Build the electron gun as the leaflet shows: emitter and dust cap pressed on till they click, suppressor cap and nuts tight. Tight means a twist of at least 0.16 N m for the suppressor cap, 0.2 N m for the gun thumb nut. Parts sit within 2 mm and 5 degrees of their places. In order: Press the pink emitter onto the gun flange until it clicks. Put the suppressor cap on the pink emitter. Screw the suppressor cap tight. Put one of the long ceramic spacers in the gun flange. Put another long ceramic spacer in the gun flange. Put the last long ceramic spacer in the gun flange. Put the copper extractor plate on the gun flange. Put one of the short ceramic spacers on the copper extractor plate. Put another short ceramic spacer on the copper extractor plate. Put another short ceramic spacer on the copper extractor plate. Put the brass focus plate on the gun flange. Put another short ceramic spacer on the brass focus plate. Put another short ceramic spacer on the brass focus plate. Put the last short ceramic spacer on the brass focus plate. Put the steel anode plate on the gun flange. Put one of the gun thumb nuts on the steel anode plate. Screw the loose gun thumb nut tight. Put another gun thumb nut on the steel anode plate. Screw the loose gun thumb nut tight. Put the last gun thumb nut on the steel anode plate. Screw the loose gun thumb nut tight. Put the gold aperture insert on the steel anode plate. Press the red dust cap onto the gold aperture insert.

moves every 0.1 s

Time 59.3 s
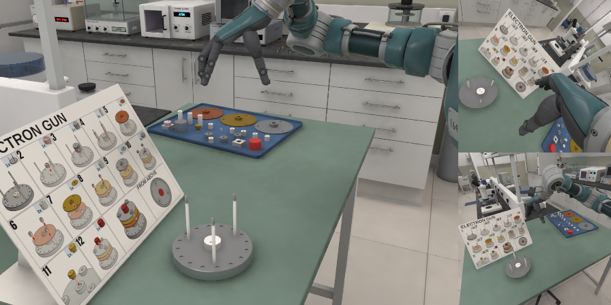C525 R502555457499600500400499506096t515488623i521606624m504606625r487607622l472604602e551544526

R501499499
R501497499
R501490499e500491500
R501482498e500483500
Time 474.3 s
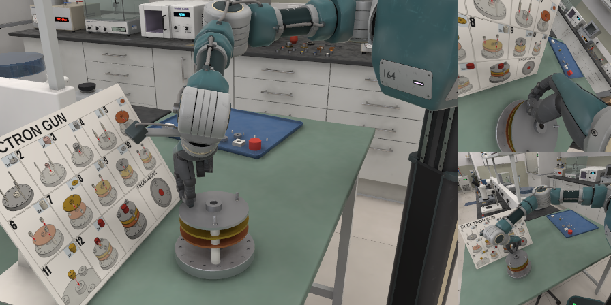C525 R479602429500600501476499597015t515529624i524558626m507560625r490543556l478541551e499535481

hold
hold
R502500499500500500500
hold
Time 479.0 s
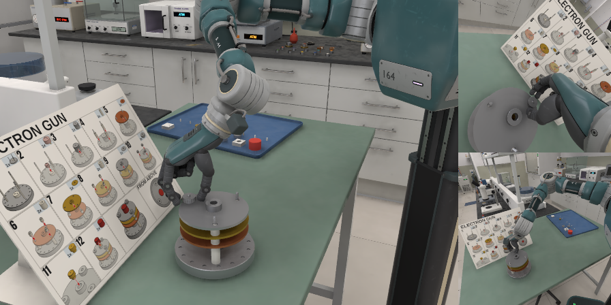C525 R479603429500600500400500494030t514525624i524570626m506570625r490541566l479539560e494523506

hold
Rt500499501i500497500m500499500
Rt502504500i500493500m500495500
Rt502505500
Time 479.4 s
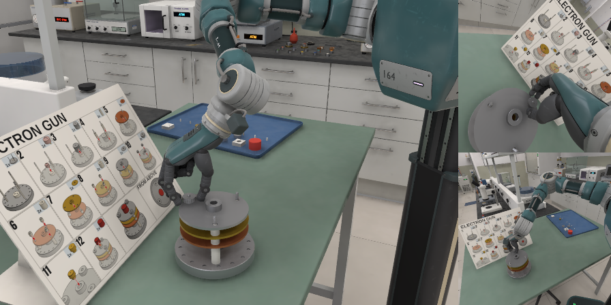C525 R479602428500600500400500494026t513526625i524566626m506567626r490541566l479539560e494522506

Rt502506500i500493500m500495500
Rt501506500i499498500m500495500
Rt501506500i499498499m500495500
Rt501503499i499496499m500499499
Rt502510497i499492498m500496498r500500499l500501498
Rt502511496m500495497r500500497
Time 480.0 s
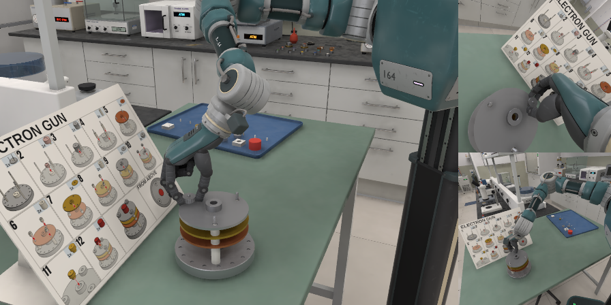C525 R479602428500600500400500494018t514529625i523561626m506563625r490541565l479539559e494522506

Rt502513497i499493498m500493498l500500497
Rt501514497r500500497l500500497
Rt501515496i499493498m499493498r500500498
Rt502516496i499492498m499493497r500501498l500501498
hold
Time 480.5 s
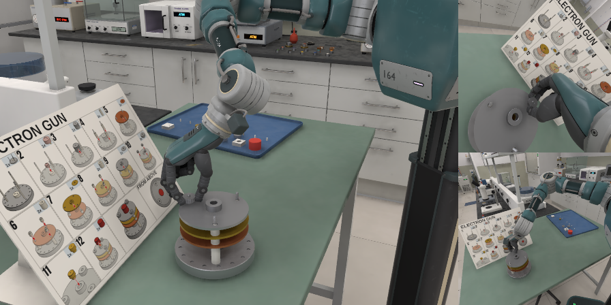C525 R479602428500600500400500494017t514530625i524560626m506563626r490541562l478540556e494522506

R501502500500509500500t502517494i499491497m500491496r500501498
R501502500500522500500t502519494l500500499e501505482
R502502500501521500500
R502502500501510500500t504521493i498491497m500490496
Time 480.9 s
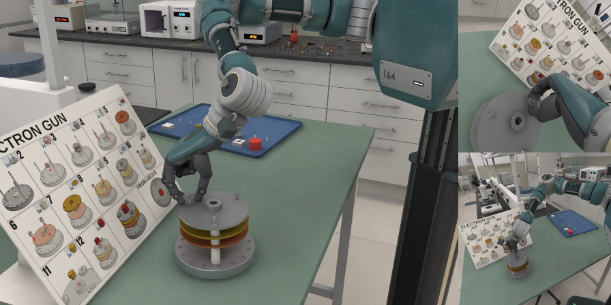C525 R479602428500600500401500516015t512531624i525559625m506563625r490542560l478540554e494523501

Rt506521493r500500499l500501499
R502502500500501500500t507523492i497490496m499488495
hold
R501502500t508524491i497489496m499487494r499501499l501500499
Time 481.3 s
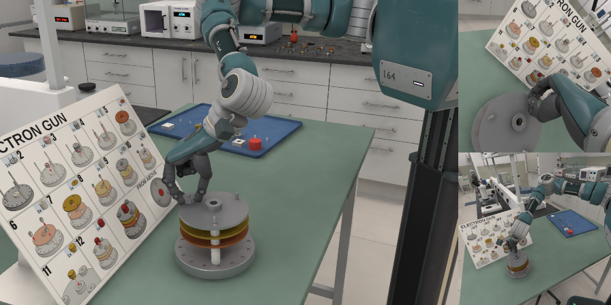C525 R479603428500600500402500518015t511531624i524559625m506563625r490542559l478541554e494524501

R501502500500506500500t508525491i497488496
R501502501500512500500t509526490i497487495m500486494r500501498
R501502500500511500500t509527490m499486494l500500499
Rt509529489i497486495
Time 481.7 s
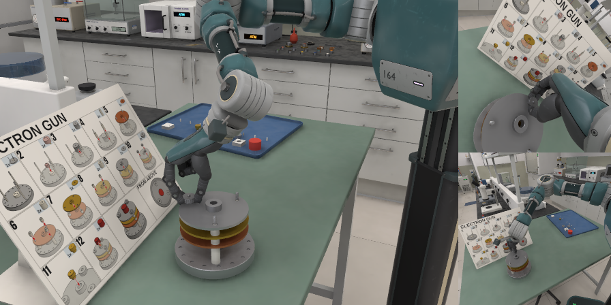C525 R479602428500600500404500529015t512531624i524559625m507563625r490543558l479541553e495525498

Rt510530488m499485493
Rt510531487i497485494r499500499l500501499
R502502500501501500500
R501502500501510499500e501502492
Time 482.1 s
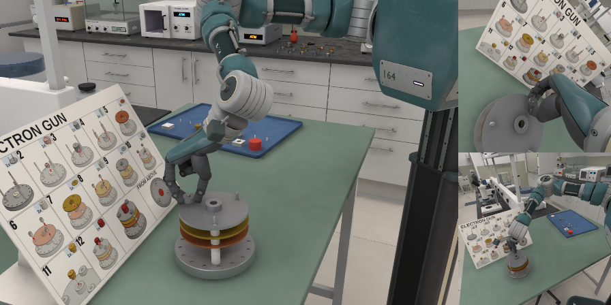C525 R479602428499600500405500530014t512531624i524559625m506562625r490543557l478542551e495525498

R501502500500521499500
R502502500500519500500
R502502500
hold
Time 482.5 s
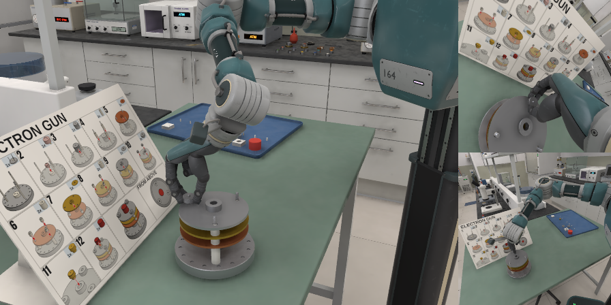C525 R479602428500600500413500550014t512532624i525559625m506562625r489543557l478542551e495526494

Rt511531487i496484494m499484493r500501499
R501502500501501500500
R501502500501510500500
R501502500500521500500e503507486
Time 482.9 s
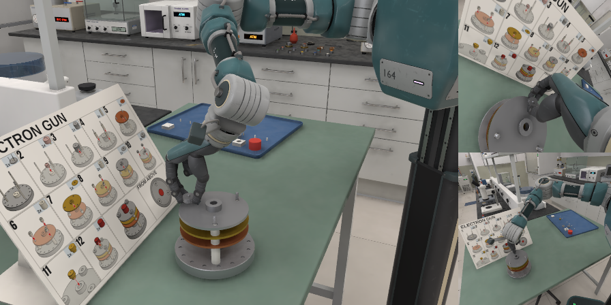C525 R479602429500600500416500554015t515531624i524560626m506562625r490543556l478542551e495527492

R501502499500519500500
hold
hold
R501502500500514500500
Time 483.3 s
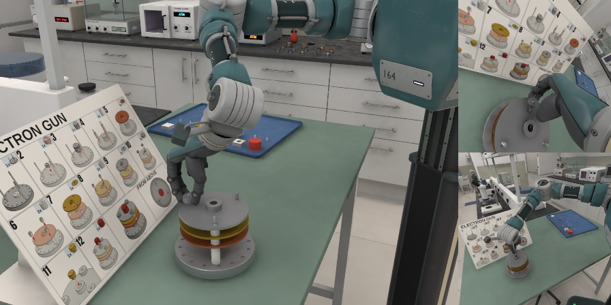C525 R479602428500600500426500567015t515531624i524560626m506562625r490543556l478542551e496528490

R501502500500526500500
R502502499501520500500
hold
hold
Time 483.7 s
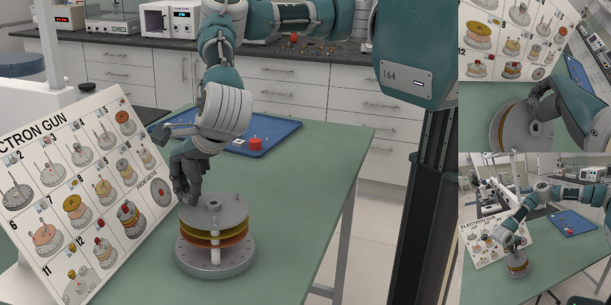C525 R479602428500600500445500583015t515531624i524560626m506562625r490543556l478542551e497531486

R501503500500514500500t508531487i497482492m499486493e503503491
R501503500500526500500
R501503500500519499500
R502502500500507499500
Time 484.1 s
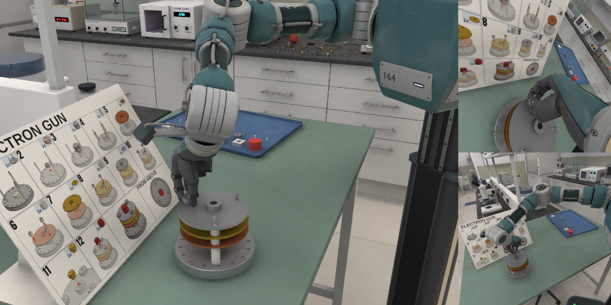C525 R479602428500600500465500594013t512532624i526558625m505562625r490543556l478542551e498533483

R502502500
Rt512531487
R502502500501502500500
R502502500501507500500
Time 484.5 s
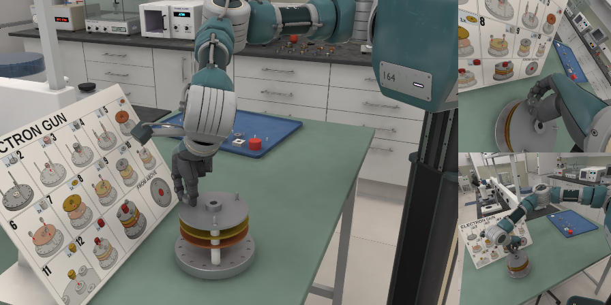C525 R479602428500600500467500594013t512532624i526558625m505561625r490543556l478542551e498533482

R502502500500511500500
R502502500500508500500
Rt513531487i494483493e502498494
hold
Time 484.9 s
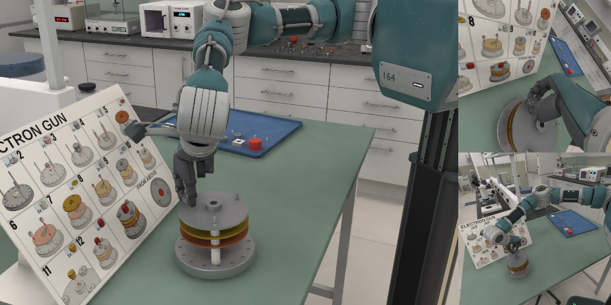C525 R479602428500600500476500597013t512532624i526558625m505561625r490543556l478542551e499533481

hold
R501500500500500500500
hold
hold
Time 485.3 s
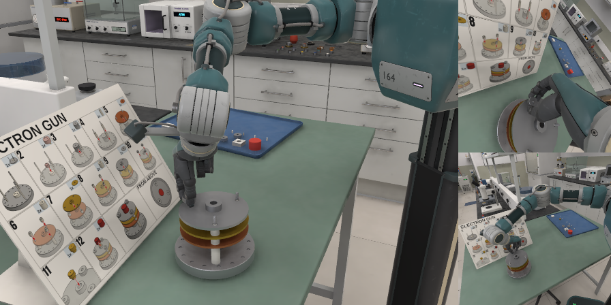C525 R479602428500600500475500597014t514531624i524560626m505561624r490543556l478542551e499533481

hold
Rt509527489i497483493m501489495
Rt504512497i499493498m501495498
Rt500499500i500501500m500501500
R501500499t500499500
Rt500499500i499502500m499502500
Rt501498500i499502500m500502500
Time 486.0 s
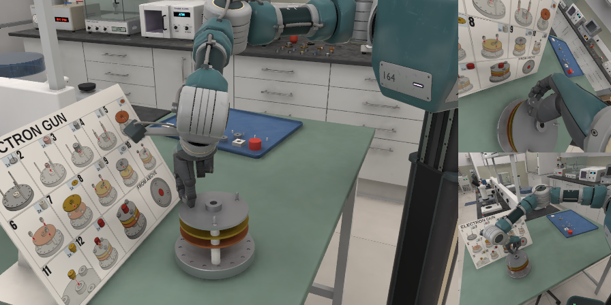C525 R479602428500600500476500597019t513529624i524562626m504563625r490543556l478542551e499533481

Rt501496500i499505500m500504500r500500501
R502500500t502492500i500510499m501509500r500500503l500500503
Rt502492500i500510499m501509500r500498506l501498505
Rt501493500i500505499m501505500r500498507l501497504
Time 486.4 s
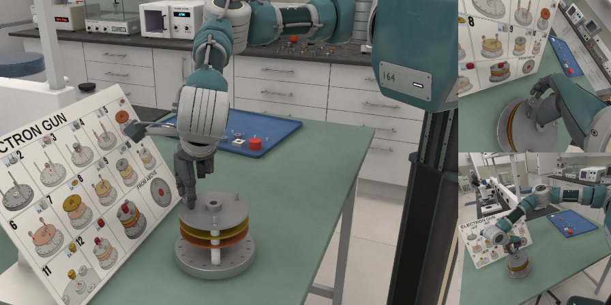C525 R479602428500600500476500597035t515522624i523572625m505572625r490542560l478541555e499533481

Rt501496500i501500500m501501500l501498504
Rt500501500i500500501r500499505l500499504
Rt500506499i500499500m501499500r500499503
Rt501517497i499495499m500494499r500499500l501500500
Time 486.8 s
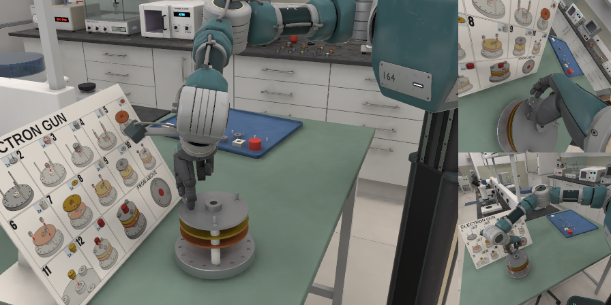C525 R479602428500600500476500597033t516524624i524571625m506571625r490540566l478539559e499533481

Rt502527493i499489497m500489497r500500497l501501497
R502500499500499500500t502523493i499489497m500489496
R501500500500485500500t499493502i501503501m500503502r500500502l500500502
R501501501500467501500t499489502m500505502r500500502l500499503
